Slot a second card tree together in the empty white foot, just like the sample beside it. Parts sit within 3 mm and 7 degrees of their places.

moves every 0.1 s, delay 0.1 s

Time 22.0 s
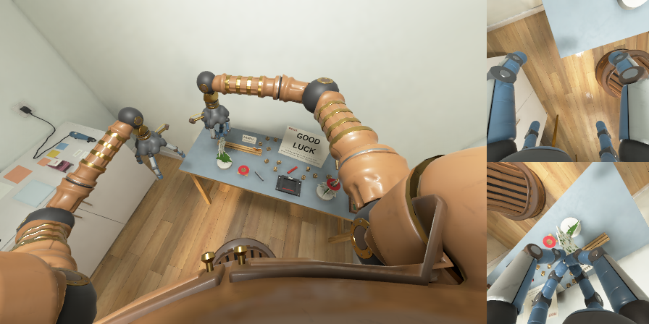C558 R467663396505600495524504597014t500482676i507499670m500515675r488500672e562582366 L390680369500600500598500521195t500610679i610500679m500390679r390500679e356626271

R501504499
R501505499
R501505499
R502505499
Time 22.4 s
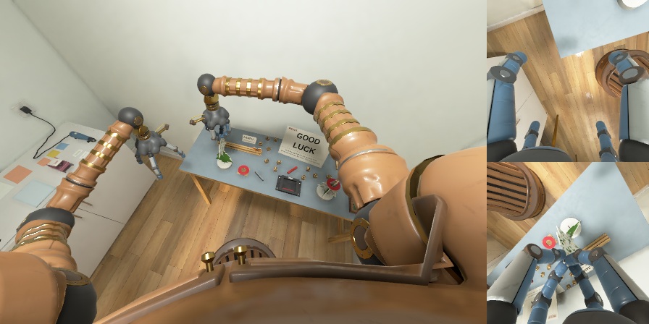C558 R467665396505600495524504597014t500482676i507499670m500515675r488500672e562584366 L390680369500600500598500521195t500610679i610500679m500390679r390500679e356626271

R502504498m500490495r505500497
R502504498
R501505499e496501500
R501505499
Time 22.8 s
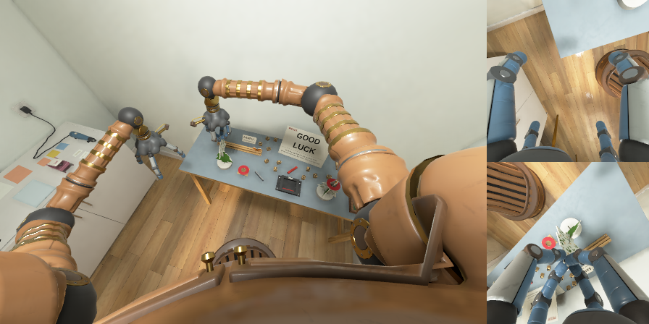C558 R467667396505600495524504597014t500482676i507499670m500515675r488500672e562585366 L390680369500600500598500521195t500610679i610500679m500390679r390500679e356626271

R501504499
R501504499
R501505498
R502505498
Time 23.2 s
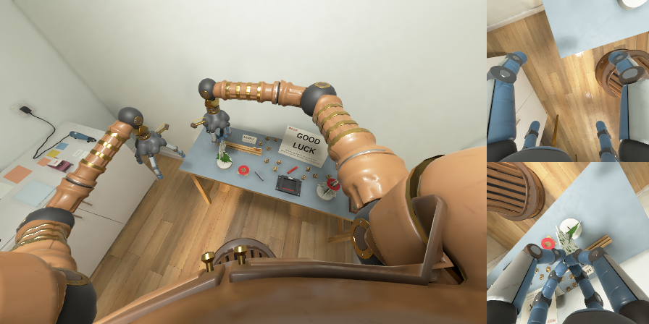C558 R467670396505600495524504597014t500482676i507499670m500515675r488500672e561585365 L390680369500600500598500521195t500610679i610500679m500390679r390500679e356626271

R502504499
R501504499
R501505498
R501505499
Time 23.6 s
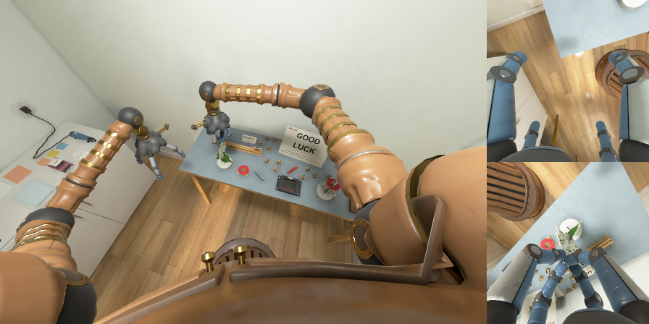C558 R466672396505600495524504597014t500482676i507499670m500515675r488500672e561587365 L390680369500600500598500521195t500610679i610500679m500390679r390500679e356626271

R501504499
R501505498
R501505498
R501505499
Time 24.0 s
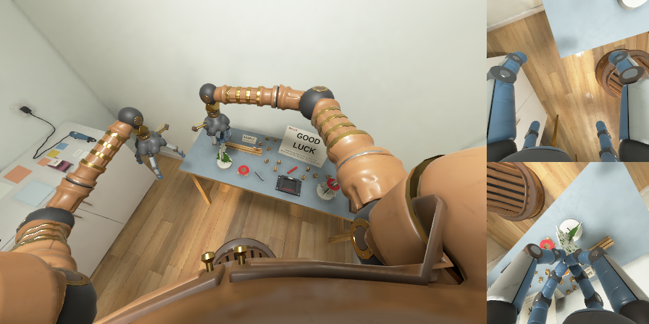C558 R466675396505600495524504597014t500482676i507499670m500515675r488500672e561588365 L390680369500600500598500521195t500610679i610500679m500390679r390500679e356626271

R502504499
R502505499
R502505499
R501504499
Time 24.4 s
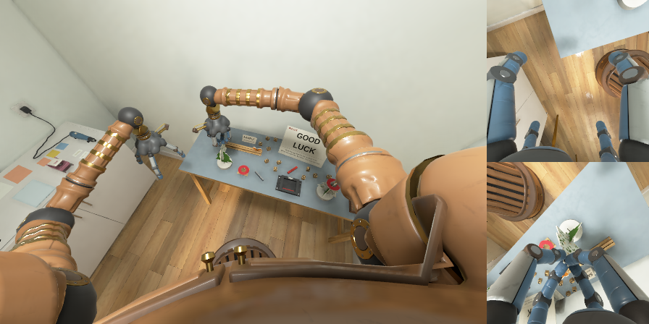C558 R467677396505600495524504597014t500482676i507499670m500515675r488500672e561590364 L390680369500600500598500521195t500610679i610500679m500390679r390500679e356626271

R501504499e496500500
R501505498
R501504498
R501504499
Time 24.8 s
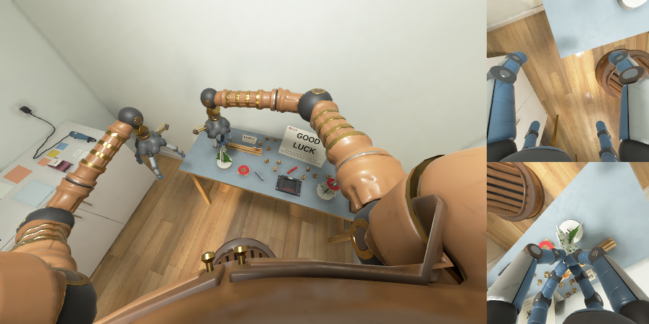C558 R467680395505600495524504597014t500482676i507499670m500515675r488500672e560590364 L390680369500600500598500521195t500610679i610500679m500390679r390500679e356626271

R501505499
R501505498
R501504498
R501504499
